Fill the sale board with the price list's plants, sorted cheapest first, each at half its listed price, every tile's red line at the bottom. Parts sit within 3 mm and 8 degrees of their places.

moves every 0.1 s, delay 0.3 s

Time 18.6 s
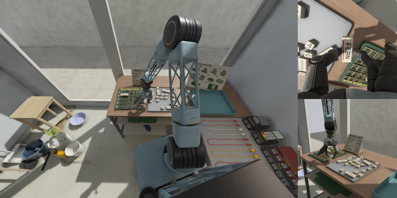C551 R492705406496600500406497466029t500472676i530613666m500524678r470613666e532536362

R457500513501537500500
R457500514501537500500
R457499515502537500500
R457499514502537500500
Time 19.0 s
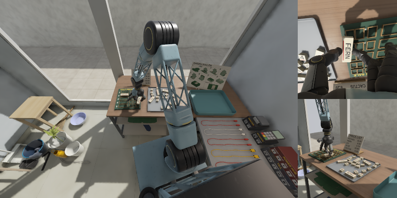C551 R471705413498600503405497530029t500472676i530613667m500524678r470613666e506540359

R457500514501537499500
R458500515501537499500
R458500514501536499500
R462502512501533500500
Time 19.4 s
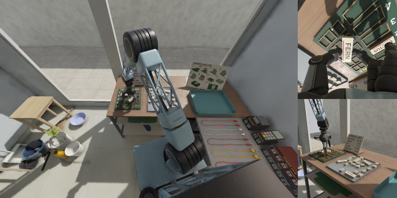C551 R452705420501600505436497577029t500472676i530613667m500524678r470613666e486547354

R469505511501527500500
R480508508501518500500
R490510504501509500500
R497509501
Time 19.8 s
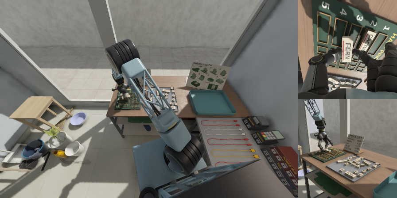C551 R435706426505600504483497599029t500472676i530613667m500524678r470613666e470557351

R500507500
R500505499
R500502499500500500500
hold
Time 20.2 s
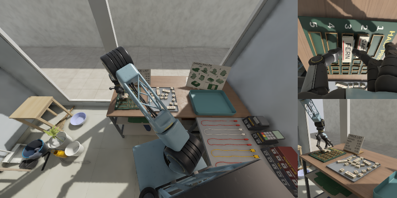C551 R431710428506600503496497600029t500472676i530613667m500524678r470613666e467562351

R501499500
hold
hold
R500500500
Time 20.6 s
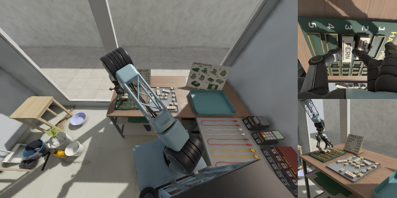C551 R431711428506600504496497600029t500472676i530613667m500524678r470613666e466562352

R500501500
R501503501500501500500
R501504501
R500504500
R499503500
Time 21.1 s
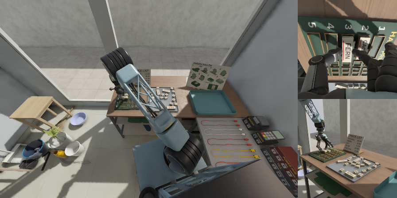C551 R431711428506600504497497600029t500472676i530613667m500524678r470613666e466562352

R498502500500500501500
R500501500500500503500
R502501500500500505500m500498499
R502500500500500504500t500501500m500499500
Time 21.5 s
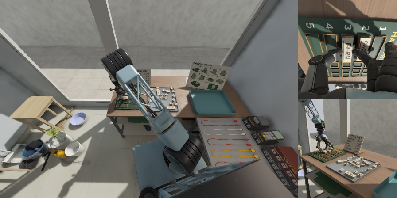C551 R430713428505600503497497600029t500472676i530613667m500524678r470613666e466563352

Rt500499500m500501500
hold
Rt500499500m500501500
Rt500498500i500501499m500502500r500501499
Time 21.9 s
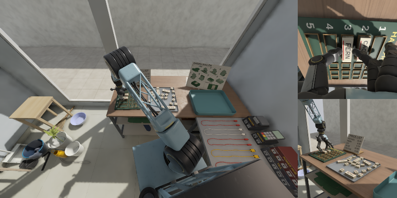C551 R431713428501600503497497600030t500472676i530613667m500525678r470613666e469562354

Ri500507495r500507495
Ri500508494m500502500r500508494
Rm500502500
Rm500502500
hold
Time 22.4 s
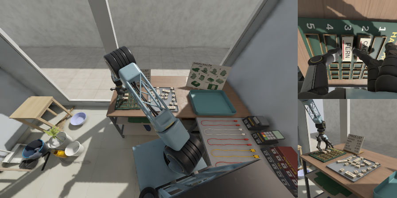C551 R431713428501600503497497600033t500470676i530617664m500526678r470616663e469562354

Rm500503500
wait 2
R500496500
R501492500t500498500m500504501
R502488500500499500500i500501499r500501499
R506486500500498500500i500503498m500501500r500503498
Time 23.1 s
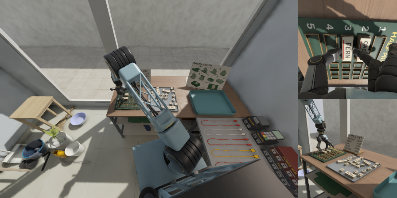C551 R431713428501600503497497600035t500470676i530620661m500528677r470620660e470561354

R516487499500494500500i500503497r500503498
R529490499500490500500i500503498m500499500r500502498
R544495499499486500500r500501499
R553498499499482500500
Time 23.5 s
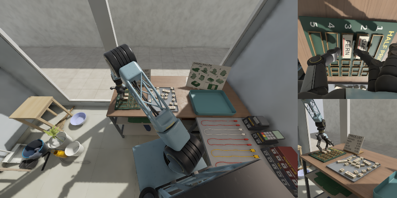C551 R433708428501600504495496600039t500468676i530622659m500531678r470623658e473556353

R557499499500480500500
R558499498500480500500
R558500498499481500500
R559500498499481500500
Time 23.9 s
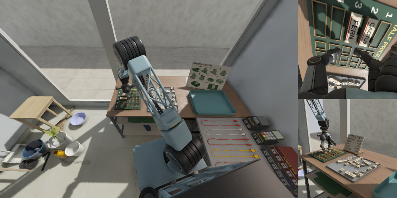C551 R449706427500600503475497597039t500468676i530624657m500530678r470624657e484550356

R558500498499480500500
R557500498500480500500
R557500498500481500500
R555501498499482500500
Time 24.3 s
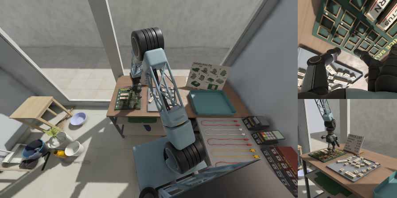C551 R478706426498600503443496582039t500468676i530624657m500530678r470625657e508542362

R547503499499485500500
R536505500500488500500
R521507499500493499500
R509508499499497499500
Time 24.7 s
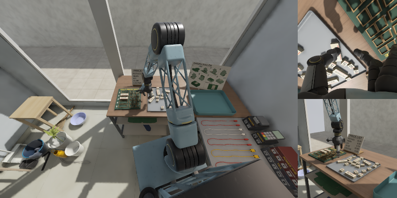C551 R502706425497600502422496563039t500468676i530624657m500530678r470625657e527540365

R502507500
R500505501
R500503500
hold
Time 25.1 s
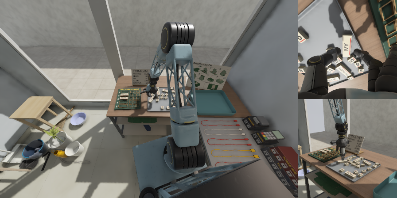C551 R510709425497600501416497555039t500468676i530624657m500530678r470625657e532542367

hold
hold
R500504500
R501508500
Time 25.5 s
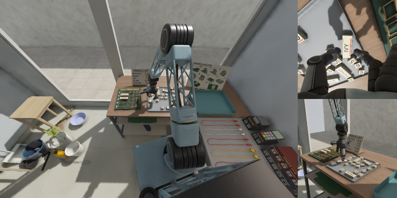C551 R510710425497600501417497555039t500468676i530624657m500530678r470625657e532542367

R501511500500499500500
R500511500t500502500m500498500
R500510500t500504499i500499501m500496499r500499501
R500507500t500504499i500496503m500495499r500494505
R500503500t500502500i500500499m500499500r500500499
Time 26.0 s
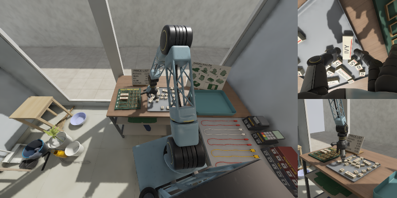C551 R510713425497600501416497554039t500468676i530624657m500530678r470625657e531544369

R500501500t500499500i500502498r500502498
Rt500501500m500500501
Rt500504500m500496500r500502499
Rt500503499i500497502m500496499r500498502
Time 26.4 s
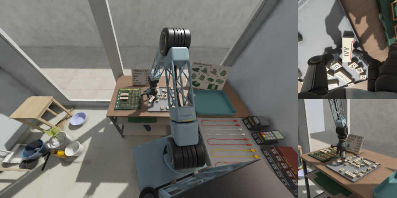C551 R510717425497600501416497554032t500471676i530622659m500526678r470622659e531547371

Rt500501500i500500501m500499500r500499501
Rt500502499i500499501m500496499r500498502
Ri500497503r500495504
Ri500494505
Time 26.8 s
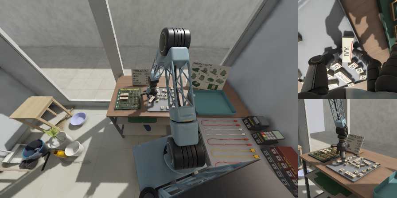C551 R510717425497600501416497554029t500472676i530623658m500525678r470624658e531547371

Ri500493506r500495504
Ri500493506r500494504
Ri500494504m500496499r500494504
Ri500497502
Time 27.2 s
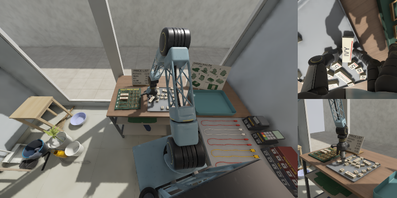C551 R510717425497600501416497554029t500473676i530619662m500525678r470619662e531547371

R500499500
R500494500i500499501r500499501
R500488500
R499481500500499500500
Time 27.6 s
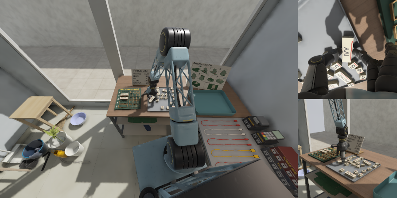C551 R510717425497600501416497554029t500472676i530613666m500525678r470613666e531546371

R496478501500497500500
R487480504500491500500
R477485507500483500500
R467492512501474500500
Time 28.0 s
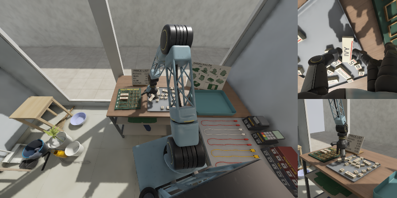C551 R509709425497600502415497553029t500472676i530612667m500525678r470613666e532542367

R460497515501469500500
R457500516501467500500
R456501516501466500500
R456500516501466500500
